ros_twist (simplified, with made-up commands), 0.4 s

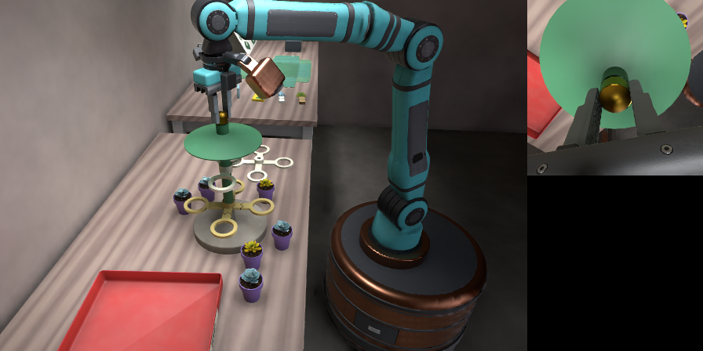R 701 80 370, 0 0 -100, -79 -61 0, 30. Base. Camera 779 913 747, -18 -81 -56, -97 22 -1

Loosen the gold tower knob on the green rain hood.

twist: {linear: {x: -0.002, y: 0.000, z: 0.000}, angular: {x: 0.00, y: 0.00, z: 1.58}}
gripper: {position: 0.001}
cmd_vel: {linear: {x: 0.000, y: 0.000}, angular: {z: 0.000}}
